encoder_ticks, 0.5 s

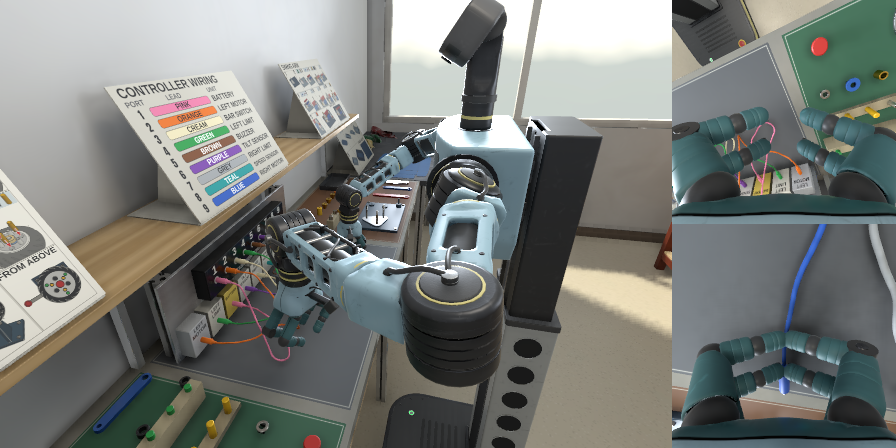R joints 55 62 -87 109 61 -71 35, 397 -273 -3, 2 -5 -100, 95 30 0, 0, tips 19 -4 110, 19 7 110, -19 7 108, -19 -7 108. L joints 109 94 -116 135 84 -86 -71, 329 329 171, 0 0 -100, 39 92 0, 26, tips 19 21 109, 19 -21 109, -19 -21 109, -19 21 109. Torso joints 736. Base. Camera 104 810 660, 27 -86 -44, -96 -28 -4
2673,2752,1055,3287,2745,1241,2444,0,19,-4,110,19,7,110,-19,7,108,-19,-7,108,3289,3113,733,3586,3009,1070,1244,26,19,21,109,19,-21,109,-19,-21,109,-19,21,109,736,0,0,2048

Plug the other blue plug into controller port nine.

2705,2803,1098,3340,2828,1207,2410,0,19,4,104,19,-4,101,-19,-2,101,-19,2,102,3289,3113,733,3586,3009,1070,1244,27,19,21,109,19,-21,109,-19,-20,109,-19,21,109,736,0,0,2048
